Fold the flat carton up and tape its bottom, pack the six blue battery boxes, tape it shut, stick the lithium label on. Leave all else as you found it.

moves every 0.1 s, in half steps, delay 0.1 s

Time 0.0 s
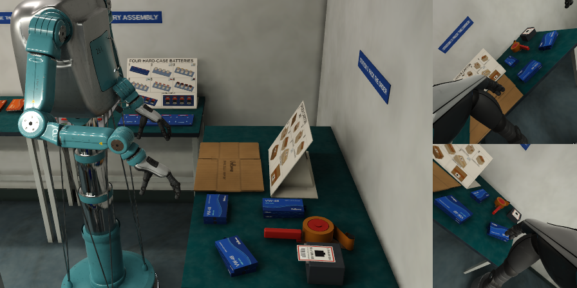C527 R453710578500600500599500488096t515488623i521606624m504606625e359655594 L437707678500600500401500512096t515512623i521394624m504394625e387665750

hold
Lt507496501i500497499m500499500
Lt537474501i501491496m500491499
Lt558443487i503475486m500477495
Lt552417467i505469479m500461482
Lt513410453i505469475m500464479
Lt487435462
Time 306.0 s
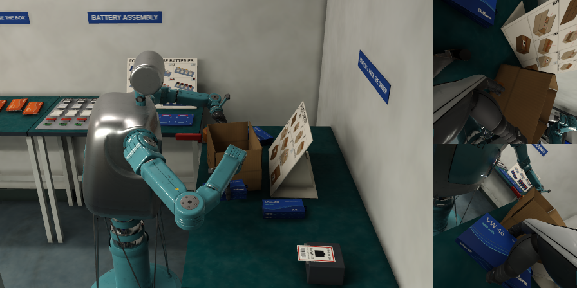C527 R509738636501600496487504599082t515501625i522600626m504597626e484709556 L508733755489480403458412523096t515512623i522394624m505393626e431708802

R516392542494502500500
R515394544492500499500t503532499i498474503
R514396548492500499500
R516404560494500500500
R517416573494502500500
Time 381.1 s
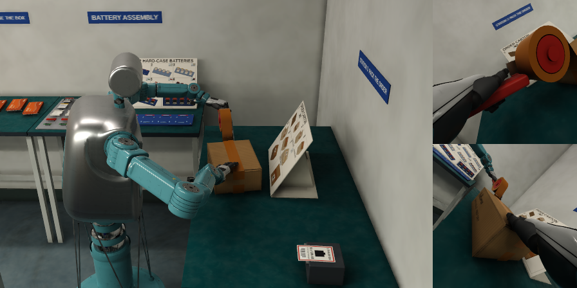C527 R508756663518592534543462582030t555604574i527644596m504654601e476704558 L513742797536588470409540510000t565404579i521459576m505459568e407702798

L501496498496500500500
Li501500492
Rm499490511
Ri500493508
Rm499489511 L501498498496500500500
Ri500492508m499490511
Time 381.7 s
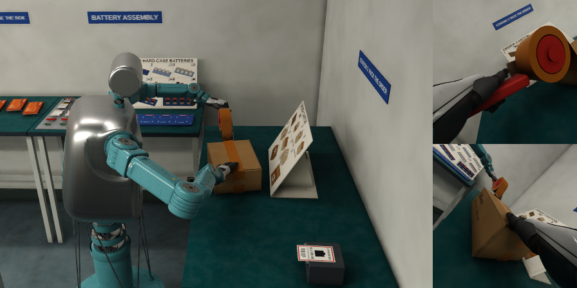C527 R508756663518592534543462582030t556604574i527644597m504654601e476704557 L513742797536588470409540510000t565405579i521460576m505459568e407702798

Rm499490510 L501496498
Rm499490510
Rm499489510
Rm499490510
Ri500493507
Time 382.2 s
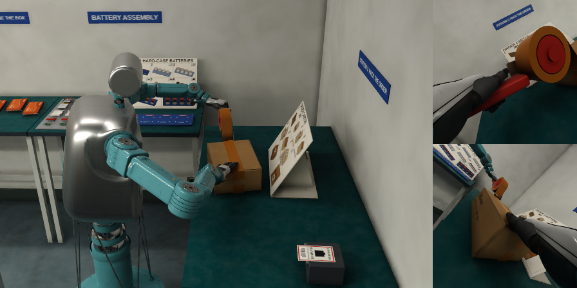C527 R509756663519592534543461581030t556604574i527643597m504654602e476704558 L513742796536588469409540510000t565405579i521460576m505459568e407702798

Rm499490510 L501498498
L501496492496500500500
L501498487493500502500
L502506490
Rm500489510 L502516490
Ri500494507 L502520490
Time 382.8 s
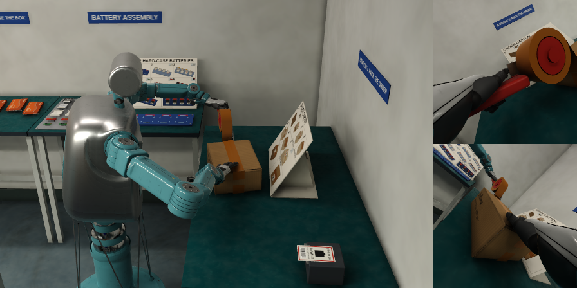C527 R509756663519592534543461581029t556604574i527643597m504653602e476704557 L513743796536588468409540509000t565405579i521461576m504459568e406702798

L504520491
Rm499489511 L504520491
Rm499488512 L504518491e507502498
Ri499494506 L502510490
Ri500495506m500489511 Lm501498493
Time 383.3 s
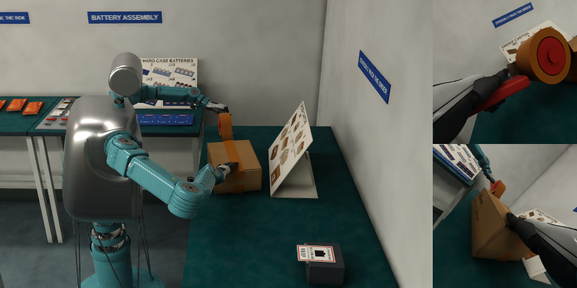C527 R509756663519592534543461581029t556604574i527643597m504653602e476704557 L513748796536588468409540509000t566405579i521461576m504459568e407703798

hold
hold
Ri499491509 L502502494
Ri499490509 L499502513
Ri499494505m499489511 L497502537
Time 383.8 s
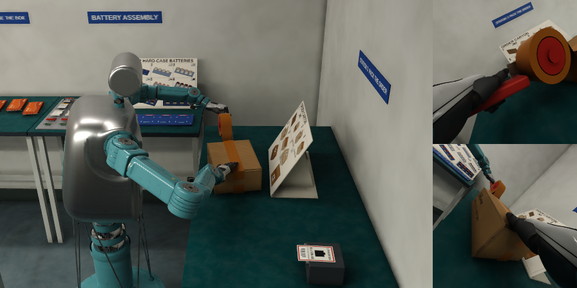C527 R509756663519592534543461581029t556604574i527643598m505653602e476704557 L513748797535588468409540509000t566405579i521461576m505460568e408704797

Ri499494506m499489511 L495492558498500499500
Ri499495505 L494480562500500500500
L495462564504500501500
L493448568506500502500
L493444570507500503500
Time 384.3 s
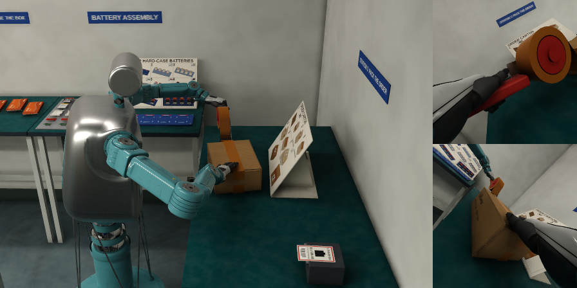C527 R509756663519592534543462582030t556604574i527643597m504654601e476704558 L512742813535589471409540511000t566405579i521461576m505460568e413703797

L492446566507500503500
L496466539
L499486513
L500498500
L501498498498498499500
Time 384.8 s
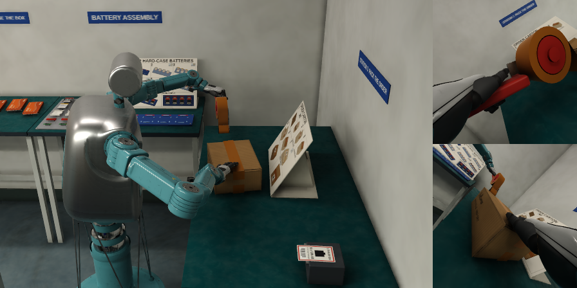C527 R509756663519592534543462582030t556604574i527643597m504654601e476704558 L510734822534591475408538513000t566405579i521461576m505460568e418699795

Rm500488512
hold
hold
R498480482486500508500 L486500486475492514500
R499446468481498512500i500495506m499487512 L470502472453486527500
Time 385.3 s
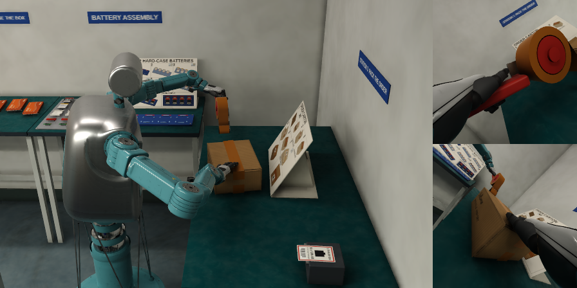C527 R509754662517593532544464582028t556604574i526641599m505651604e476702557 L509735821532590471407536508000t566405579i521461576m505460568e416699796

R506436455474490512500i500497503 L462500466445482533500
R514446447472484511500i501503497m500501500 L462502466448480536500e476490506
R521452439470480510500i500504495m500508493 L463504467450478537500e474488507
R522454436470478512500i500504495m501509491 L462504464449478538500e472488506
R520452435470478512500e494460500 L460504464450476541500
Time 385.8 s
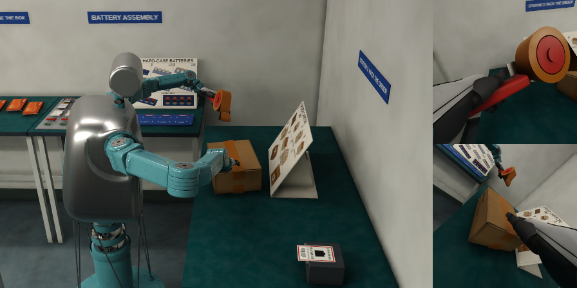C527 R512741647506599511534488593026t556604574i527642598m504648607e474682554 L499736811514577437402502481000t565404579i521461576m505460568e410697798

R520454437472478513500m500505495e499470504 L460506464453474544500
R512468457479484509500i500501500m500503497 L460506464458472544500
R503488482490492505500 L460506464460470545500
L460504464461470545500
L460504464465468547500
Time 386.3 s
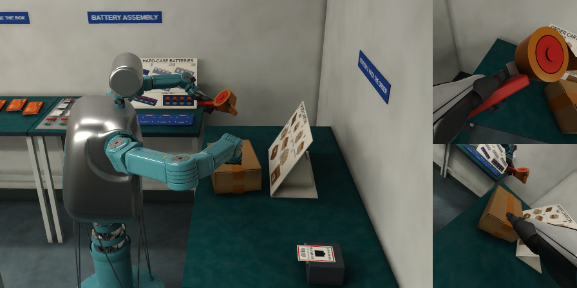C527 R515734637500600497523503597030t556604574i527644597m504653602e474678555 L488737800506552415419453465000t564404579i521460576m505460568e401694800

L459504461469466548500
L459504461471466547500
L459504461473466548500
L459504463477464549500
L459502463482462549500
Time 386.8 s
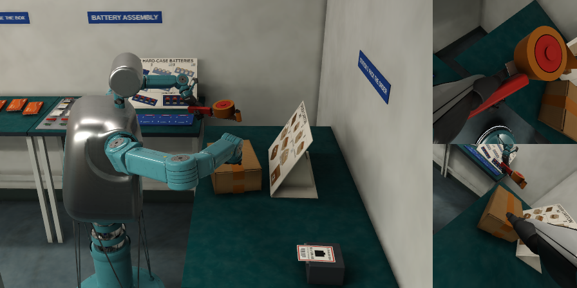C527 R515734637500600497523503597029t556604574i527644597m504653602e474678555 L478738790515534407462415462000t564403578i521460575m505460568e392692800

L459502461483462549500
L459502461486462548500
L462506464490462548500
L473526475494474532500
L488548487498490512500
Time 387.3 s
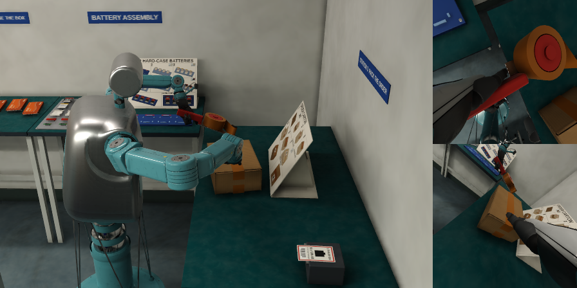C527 R515734637500600497523503597029t556604574i527644597m504653602e474678555 L468740781531534411513406469000t563403578i522460575m505460568e385691800

L497564497
L500566500
L499564502
L497558501
L500552500
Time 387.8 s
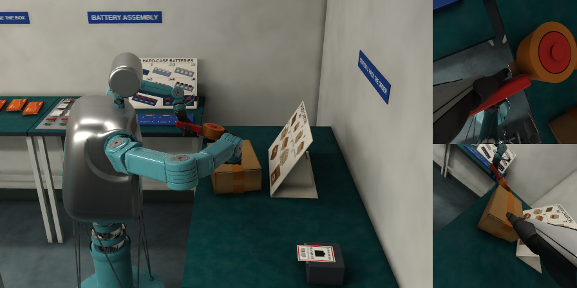C527 R514734637500600497523503597029t556604574i527644597m504653602e474677555 L468755780532533411513405470000t565404579i521461575m505460568e387693800

L503546499i501499492
L503532499
hold
Li501498492
hold
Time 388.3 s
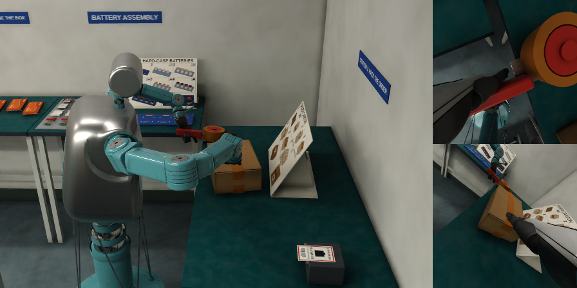C527 R514734637500600497523503597029t556604574i527644597m504653602e474678555 L468763780531533411511406469000t565405579i521463574m505460568e389695800

hold
L500500500496500500500i501498492
hold
L501500503
hold
L501502503503498503500i501498493m500498494
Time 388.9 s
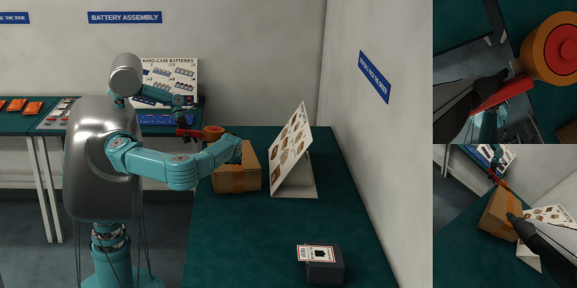C527 R515734637500600497523503597029t556604574i527644597m504653602e474678555 L468763780531531410510405470000t565405579i521463574m505460568e389695800

L501504503504498506500i500494506m500496509
L500504504503498510500i501476524m500478533
Li502464528m500463540
L502500501502500505500i502460523m500461532
L501500498500500504500i501477509m500468514
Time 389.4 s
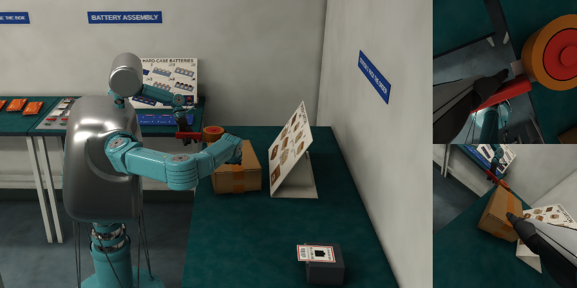C527 R515734637500600497523503597029t556604574i527644597m504653602e474678555 L468764780531534411514406468000t565405580i522444595m505444597e390695800

Li500488503m500485504
Li500497500m500496501
L499504502499502502500i500499500m500501500
L499516508
L499524519
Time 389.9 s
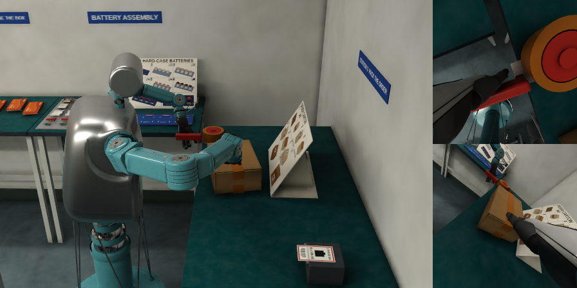C527 R515734637500600497523503597029t556604574i527644597m504653602e474678555 L468764780529535411515406468000t565405580i523419605m505415611e391696800

L500518549
L500500573
L500472568
L501448548
L501424526
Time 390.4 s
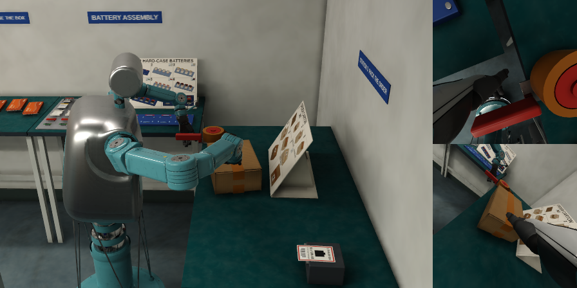C527 R515734637500600497523503597029t556604574i527644597m504653602e474678555 L468765793529535411516406469000t565405580i523420605m505415611e395697800

L499414515
L499412508
L502422507
L501448503
L499476502
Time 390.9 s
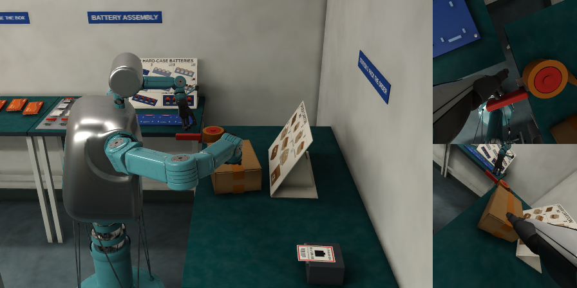C527 R515734637500600497523503597029t556604574i527644597m504653602e474678555 L468743797530535411516407468000t565405580i523420605m505415611e392693800

L499494502
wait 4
L500500500
hold
hold
Li500500501
Lt508511507i500497507m500499501
Lt511540527i499489517m500496505
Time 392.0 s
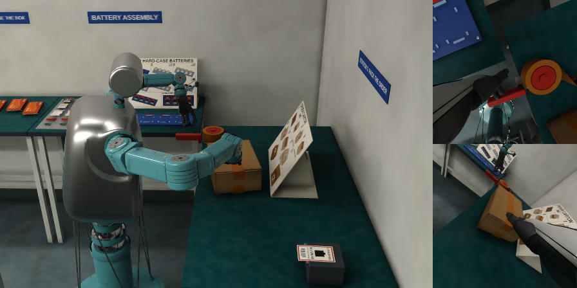C527 R515734637500600497523503597029t556604574i527644597m504653602e474678555 L468741798529535411516406468000t565405580i523420605m505415611e392693800

Lt492571541i499477517m500486511
Lt453591538i498477510m499484511
Lt446571521i499488503m499484508
Lt457540506
Lt482520497i500501501
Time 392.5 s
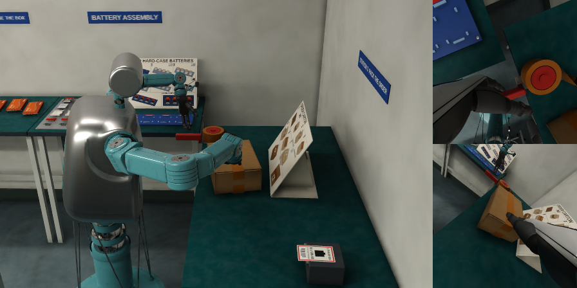C527 R515734637500600497523503597029t556604574i527644597m504653602e474678555 L468741798529535411516406468089t530499626i521394624m504396624e392693800

Lt493510498
Lt494505498
Rt503498501i500498502 Lt495502499
Rt518481512i498490510m500494506
Rt521452530i496477519m500483514
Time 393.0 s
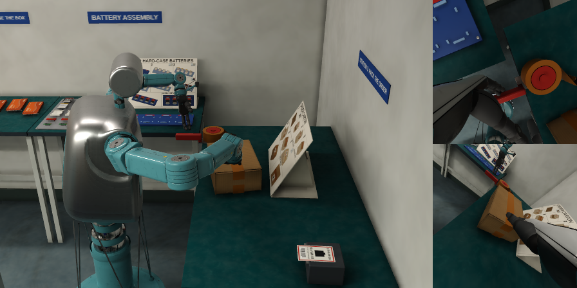C527 R515734637500600497523503597030t557603575i526642598m504653602e474678555 L468741798529535411516406468096t516512623i521394624m504394625e392693800

Rt501423545i495469523m500466521
Rt458408541i497477516m500464517
Rt445426523i498484509m500473510
Rt455459507i499491504m500484503
Rt479478497
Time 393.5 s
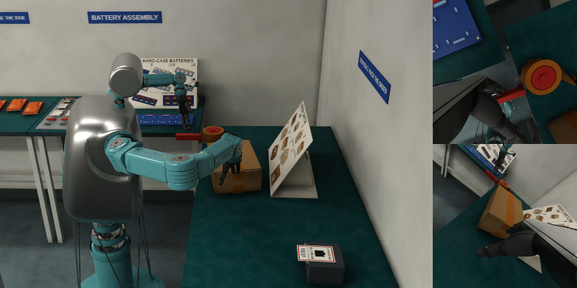C527 R515734637500600497523503597095t533501626i521610623m504612625e474678555 L468741798529535411516406468096t515512623i521394624m504394625e392693800

Rt491490497
R511500487497512497500t493504500i500494502m500493500 L499480502
R530500466490536492500t495513501i500489502m500488500 L500442500
R542500452487554489500t497515501i500489501m500488500 L498434499
R547498445489560485500t499511500i500488500m500488500 L498464499
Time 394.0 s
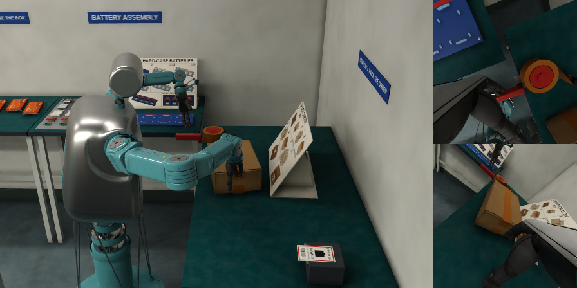C527 R519734632502600492539506592085t516498625i521598626m504599625e471676553 L468733798530535411515406468096t515512623i521394624m504394625e391691800

R547500443490560481500t500509499i500491499m500488500 L500492500
R547500443493560478500t500511500i500489500m500488500
R549500439499558474500t500513500i500489500m500488500e483504487
R552500436503556469500t500512500i500488500m500488500
R552500436506554466500t500509500i500488500m500488500
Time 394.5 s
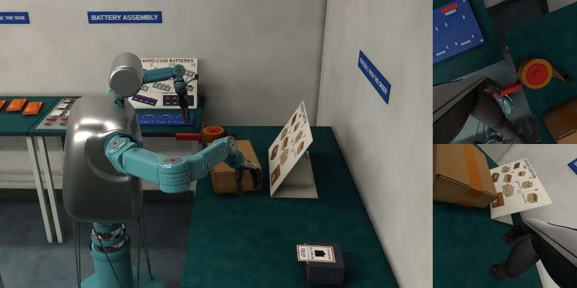C527 R531734618512598483579501562055t515513625i521584626m505583625e468677550 L468731798529535411516406468096t515512623i521394624m504394625e391691800

R553502433508552462500t500508500i500488500m500489500
R554502431512546457500t500506499i500495499m500498499
R556502427518540453500t500499500i500498500m500498500
R560502420521532450500t500499500i500499500
R564504415524524447500t501511497i500491498m500494499
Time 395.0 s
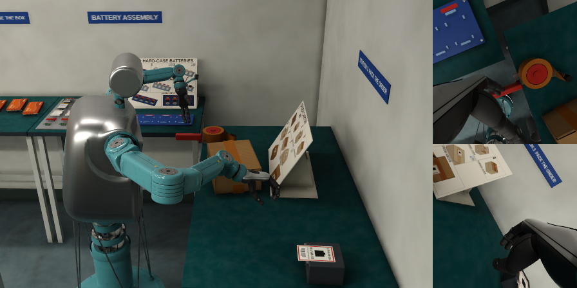C527 R548734598542589483590461517032t515523624i521571625m505571625e461686544 L468731798529535411516406468096t515512623i521394624m504394625e391691800

R566504410527514446500t500502500i500498500m500498500
R568504406530504445500t500508498i500496499m500497499e479524488
R551506427524498460500t501514496i500491498m500495498
R526504465512496481500t499497501i500502501m500501501
R507500492
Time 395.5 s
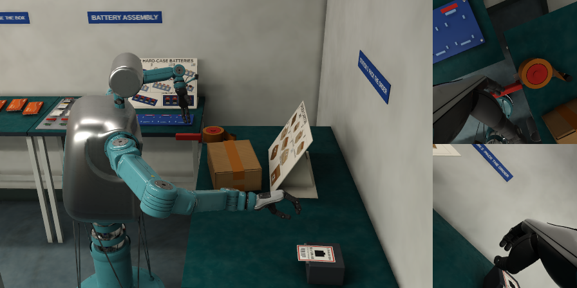C527 R564734578573568497568427498013t516536622i521561624m505565624e457692541 L468731798529535411516406468096t515512623i521394624m504394625e391691800

Rt499489503
hold
B500499499
B496491495
B489477487
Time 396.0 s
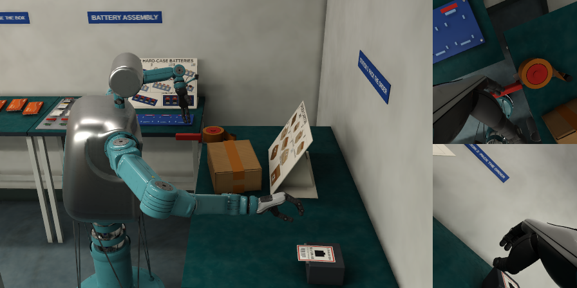C527 R564734577574567497567426498028t515526624i521568626m505568626e456692539 L468731797529535411516406468096t515512623i521394624m504394625e392691799

B484465480
B482461478
B484466481
B490479488
hold
